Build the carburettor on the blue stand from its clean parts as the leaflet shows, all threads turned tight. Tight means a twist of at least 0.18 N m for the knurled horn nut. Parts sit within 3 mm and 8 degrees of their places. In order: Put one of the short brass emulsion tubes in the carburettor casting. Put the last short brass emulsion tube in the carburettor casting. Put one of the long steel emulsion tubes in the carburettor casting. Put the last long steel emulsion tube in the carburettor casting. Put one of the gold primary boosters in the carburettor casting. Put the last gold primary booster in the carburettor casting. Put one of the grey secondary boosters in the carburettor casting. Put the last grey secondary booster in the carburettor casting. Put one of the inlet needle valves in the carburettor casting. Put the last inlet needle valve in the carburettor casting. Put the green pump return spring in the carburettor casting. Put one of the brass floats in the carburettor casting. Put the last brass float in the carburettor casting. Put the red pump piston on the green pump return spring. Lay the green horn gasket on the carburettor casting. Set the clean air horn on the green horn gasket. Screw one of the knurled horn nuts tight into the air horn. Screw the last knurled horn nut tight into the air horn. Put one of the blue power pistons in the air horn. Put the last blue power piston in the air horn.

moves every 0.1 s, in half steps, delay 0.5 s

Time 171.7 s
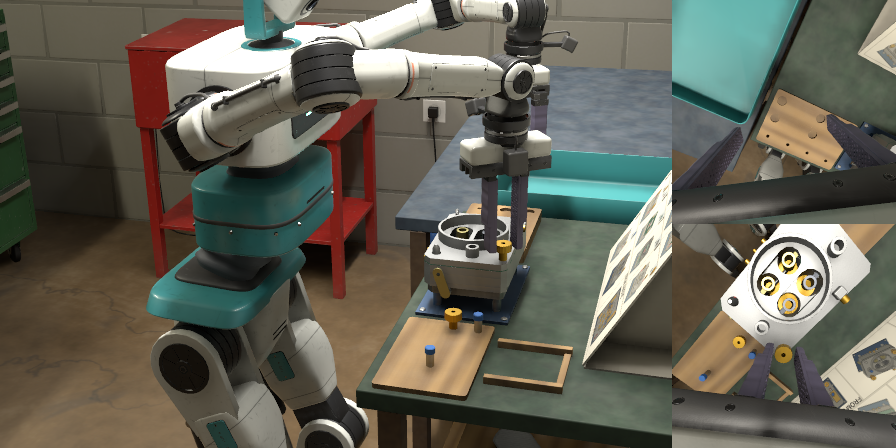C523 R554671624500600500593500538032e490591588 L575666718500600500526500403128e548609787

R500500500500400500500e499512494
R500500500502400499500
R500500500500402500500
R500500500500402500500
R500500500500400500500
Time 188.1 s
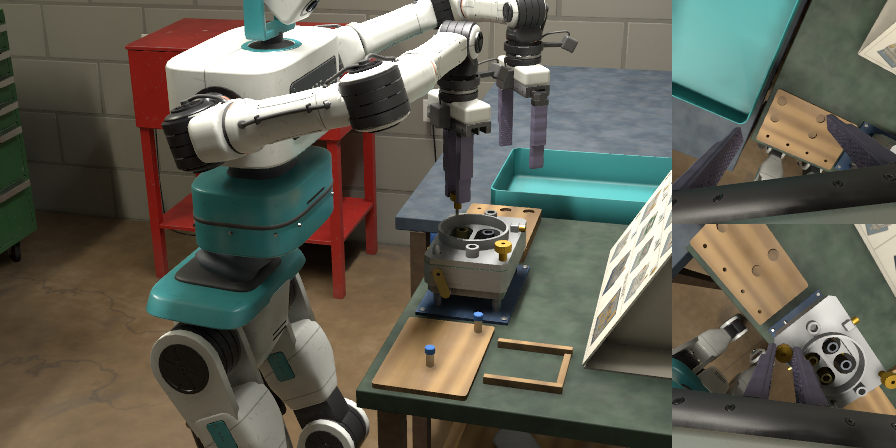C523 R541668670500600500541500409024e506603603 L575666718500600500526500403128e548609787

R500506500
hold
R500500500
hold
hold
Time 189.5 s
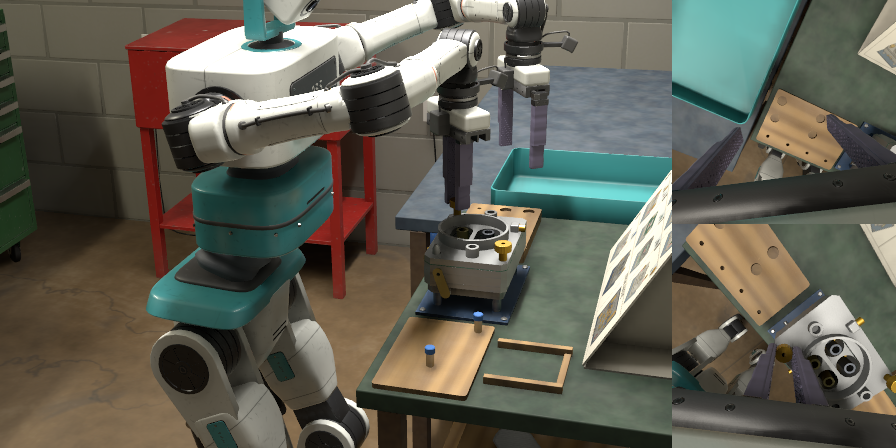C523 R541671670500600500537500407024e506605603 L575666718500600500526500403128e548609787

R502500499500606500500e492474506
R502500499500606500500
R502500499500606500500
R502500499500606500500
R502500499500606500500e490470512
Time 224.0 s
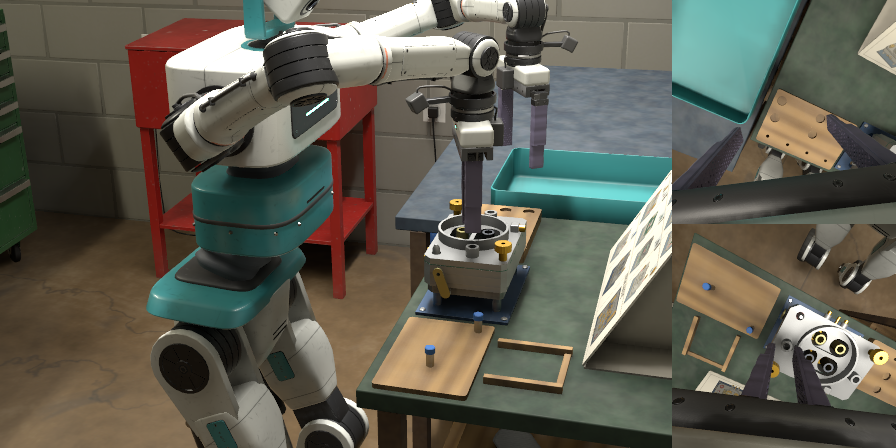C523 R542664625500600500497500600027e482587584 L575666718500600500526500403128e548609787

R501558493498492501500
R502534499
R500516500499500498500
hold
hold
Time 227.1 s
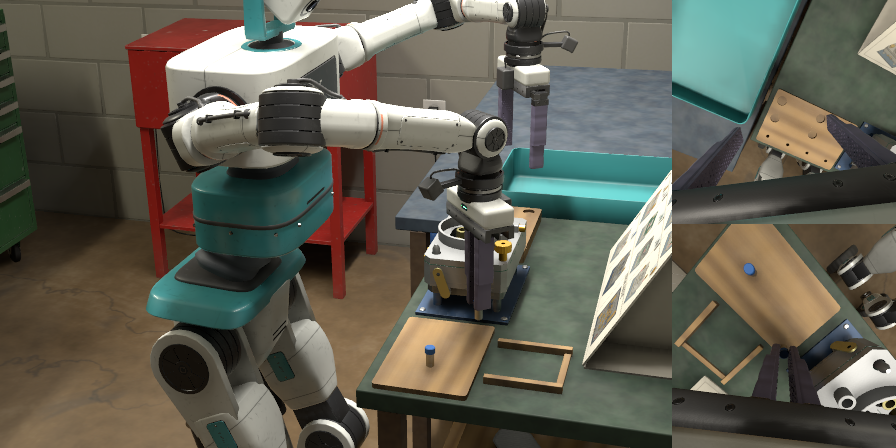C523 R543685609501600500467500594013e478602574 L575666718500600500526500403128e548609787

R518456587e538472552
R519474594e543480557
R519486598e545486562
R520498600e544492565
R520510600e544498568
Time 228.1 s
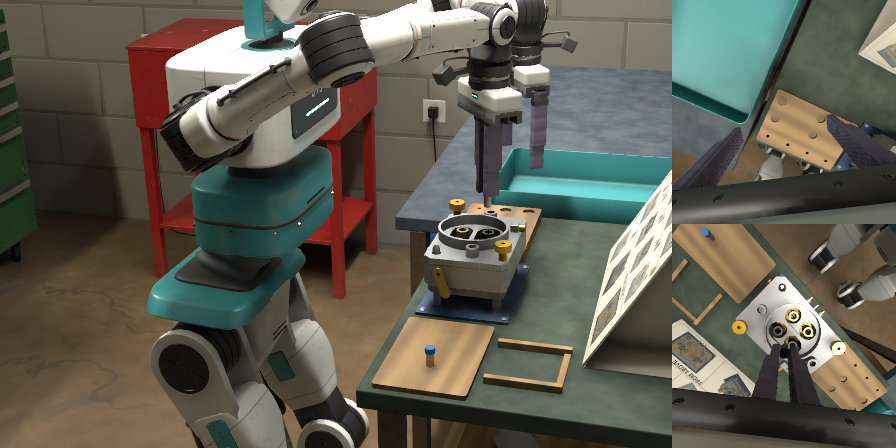C523 R551657648500600499467501594013e493585598 L575666718500600500526500403128e548609787

hold
hold
hold
hold
hold
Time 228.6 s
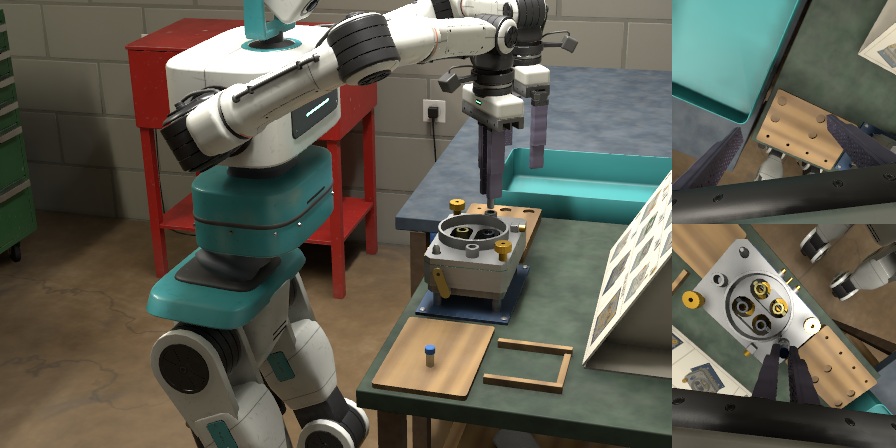C523 R554665664500600499467501594013e502588611 L575666718500600500526500403128e548609787

hold
R502502499
hold
R500504500
R500506500
R499508498
R500510500
R500512500
R500512500
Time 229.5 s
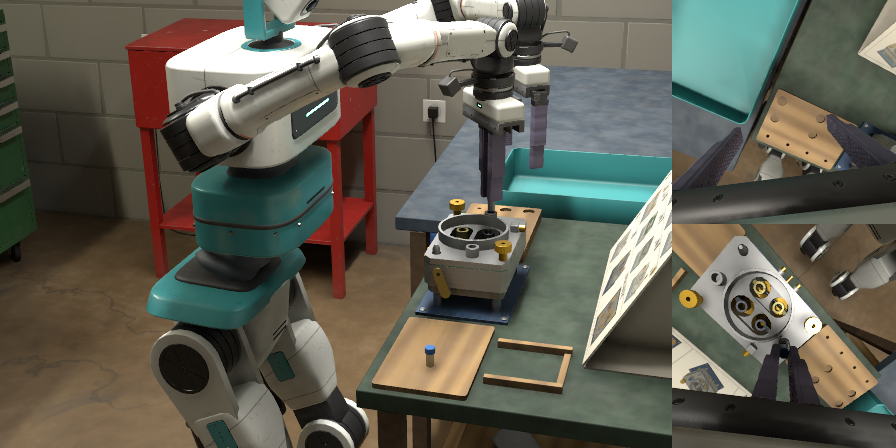C523 R555666664500600500467500594013e503589611 L575666718500600500526500403128e548609787

R500510500
R500510500
R500508500
hold
hold
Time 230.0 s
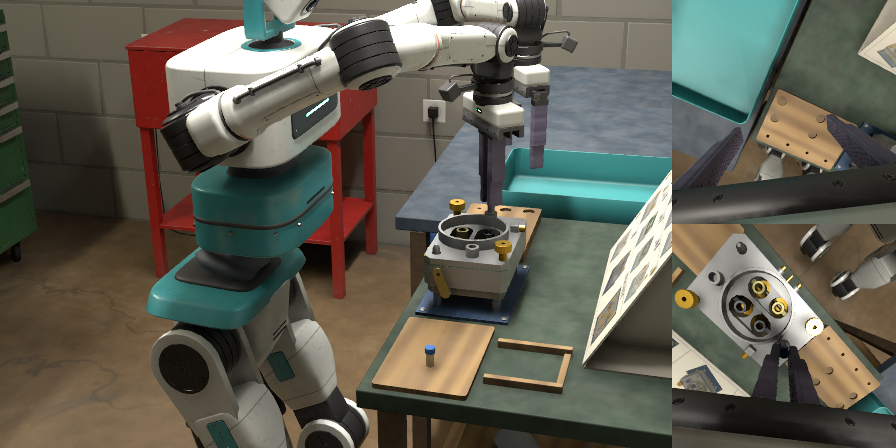C523 R555668664500600500467500594013e503590610 L575666718500600500526500403128e548609787

R500500500500500500510
R500500500500500500509
hold
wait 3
R500496500
R500484500
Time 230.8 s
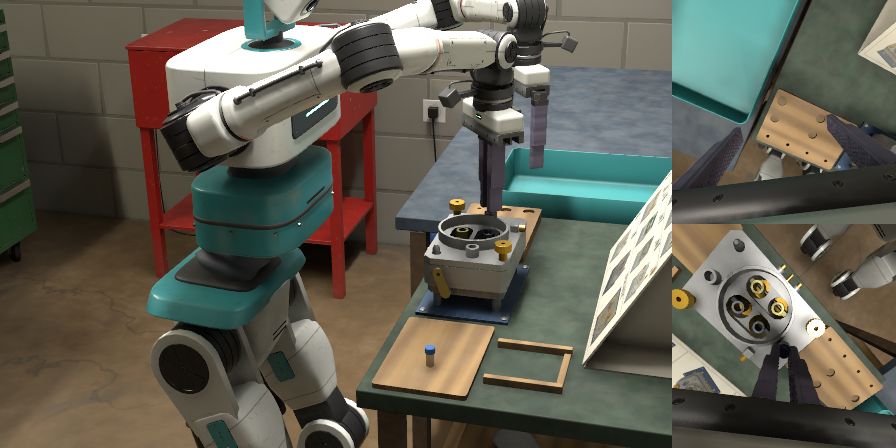C523 R555670664500600500467500594013e503591610 L575666718500600500526500403128e548609787

R498474492500496500505
R492468475500486500500
R481470454500478500500
R471482430500474500500
R466492412500472500500e455498426
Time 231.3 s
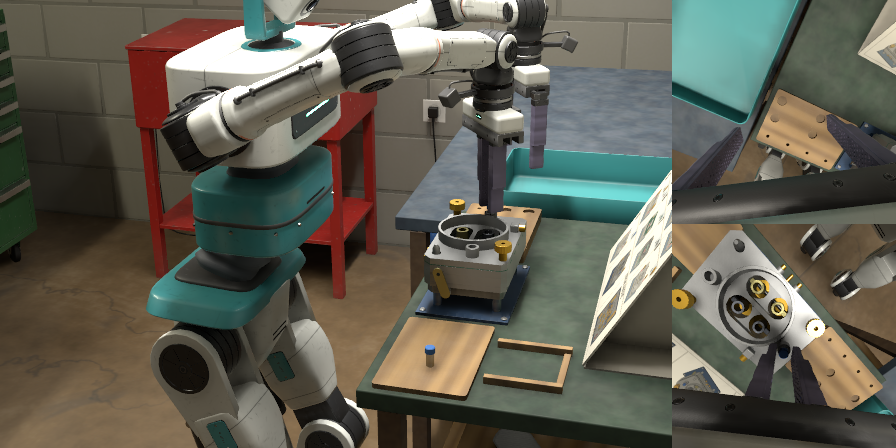C523 R555670664500600500467500594022e503591610 L575666718500600500526500403128e548609787

R465500406499472503500e451502426
R464506408499474503500e448510430
R464510408500474500500e444516430
R464514408500474500500
R464518408499476503500
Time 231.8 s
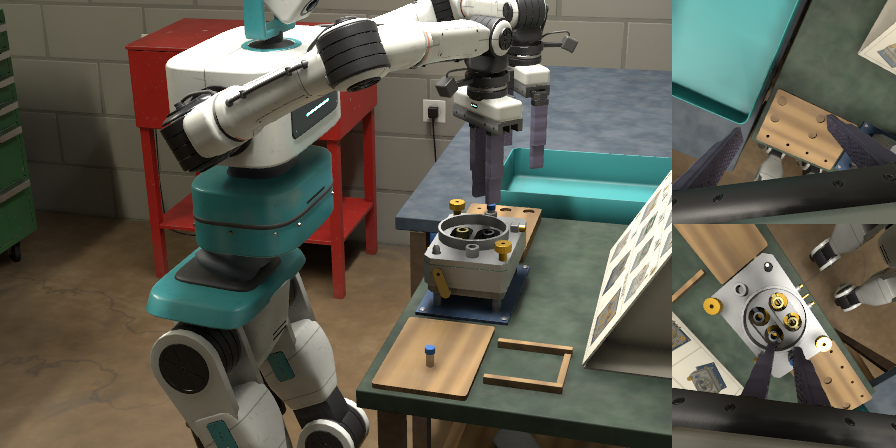C523 R551663654501600500453500588027e497588601 L575666718500600500526500403128e548609787

R464520408499476503500
R465522410498476501500
R465526410498476501500
R466532412498474501500e438526462
R467536414498474501500
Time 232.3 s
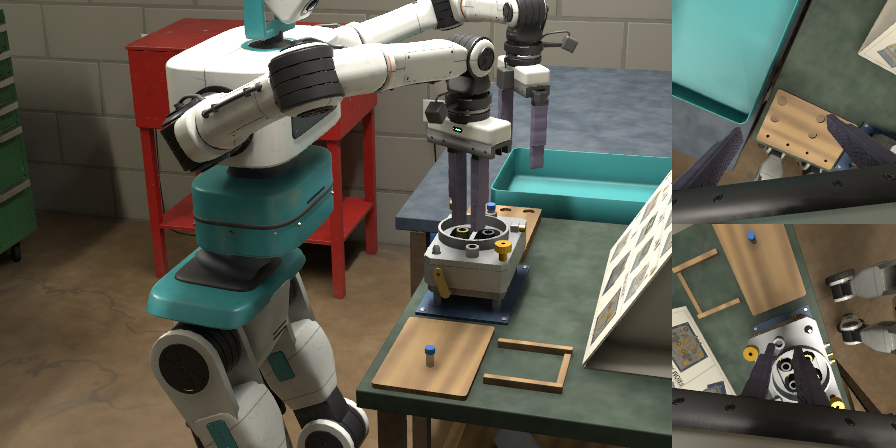C523 R540665628501600501432500573027e481592581 L575666718500600500526500403128e548609787

R469540417500474500500
R470550423500476500500
R477556438498476501500
R484556456498480501500
R493542477498488501500
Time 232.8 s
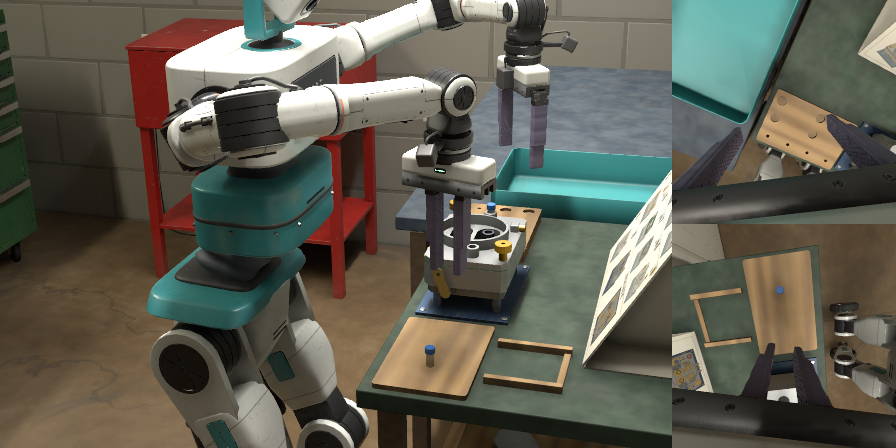C523 R530672603500600500416500555027e464600567 L575666718500600500526500403128e548609787

R497528495
R500512500500498500500
hold
R500500500
hold
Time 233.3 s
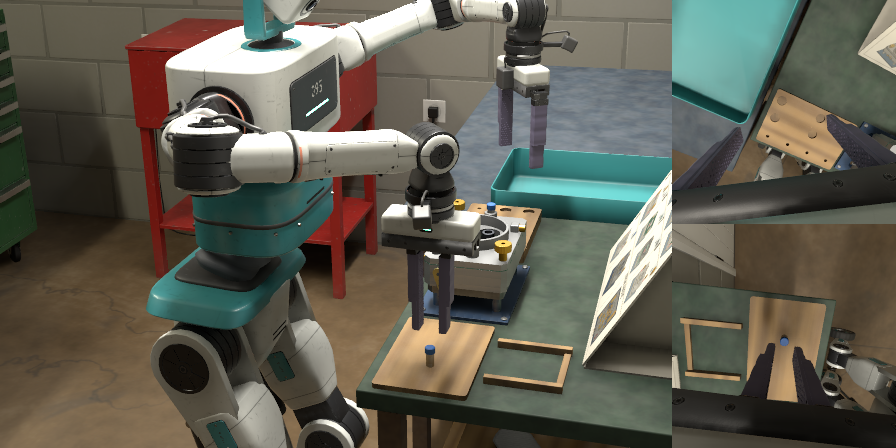C523 R523686585500600500406500534027e452610561 L575666718500600500526500403128e548609787

hold
R500506500
R500514500
R500516500
R500514500
hold
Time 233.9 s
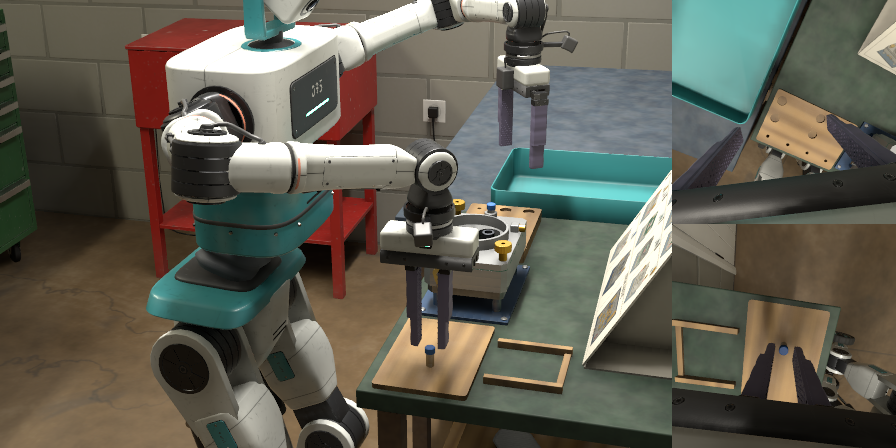C523 R522689584500600500405500532027e452612561 L575666718500600500526500403128e548609787

hold
R503500501500500500473
hold
R500500500
hold
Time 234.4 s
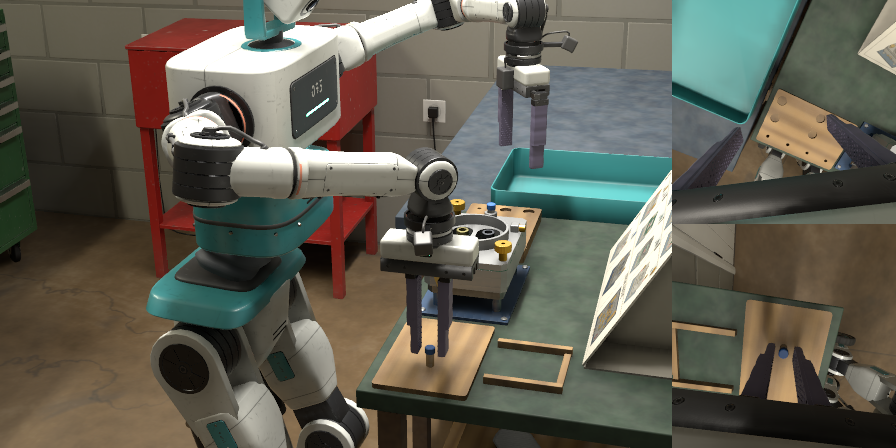C523 R522693584500600500405499532027e452613561 L575666718500600500526500403128e548609787

hold
hold
R501496502
R503484505
R506470515e507480505
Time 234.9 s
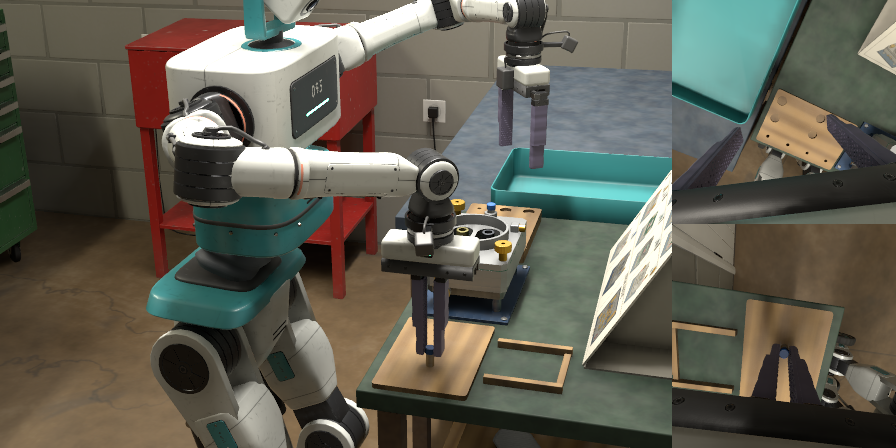C523 R523693584500600500405499532013e452613561 L575666718500600500526500403128e548609787

R514452536
R526440559
R532436571
R533438578
R534442579
R536446583e558458540
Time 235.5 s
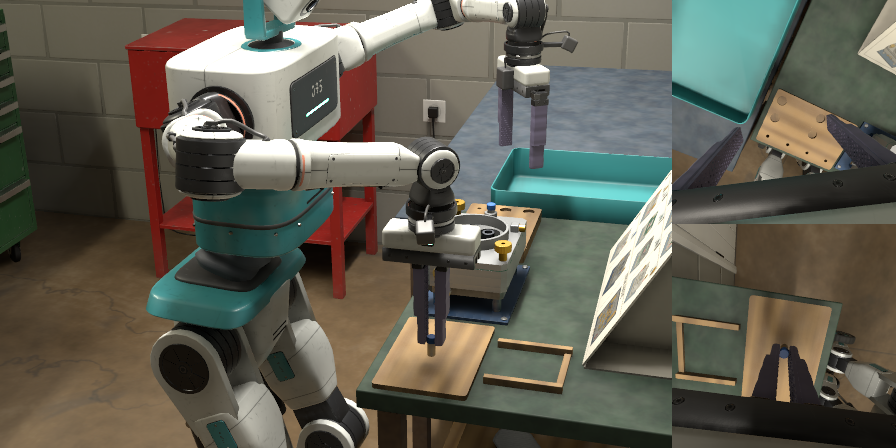C523 R524688586500600500405500532013e453611561 L575666718500600500526500403128e548609787

R537450585
R537456585
R534472579
R531488569
R520506544
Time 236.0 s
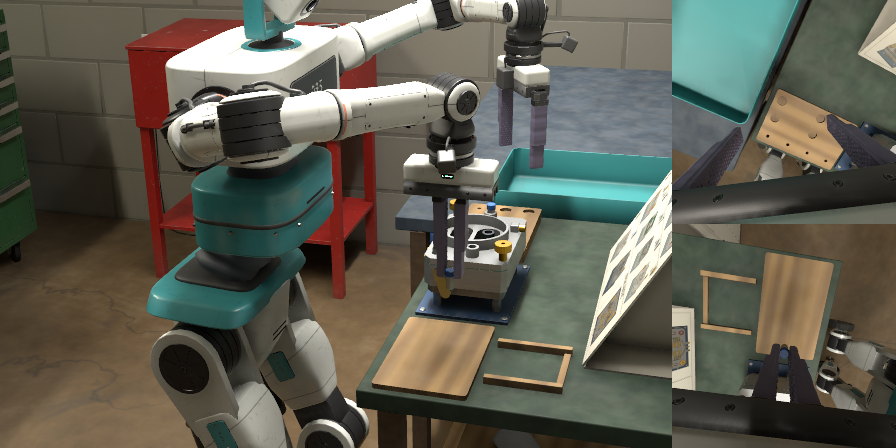C523 R533671607499600500405499532013e467601568 L575666718500600500526500403128e548609787

R509518518
R502516504
hold
hold
hold
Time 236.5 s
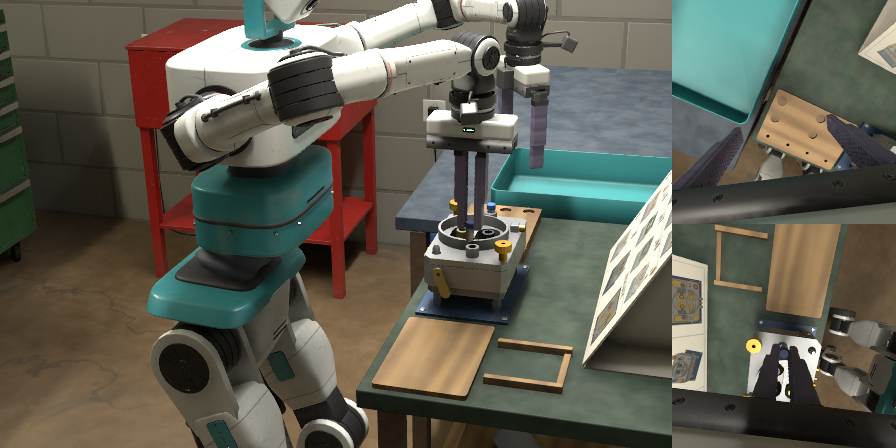C523 R542663628499600500405499532013e483594581 L575666718500600500526500403128e548609787

hold
R500500500
R501502502
hold
R500504500
R500506500
R500508500
R500510500
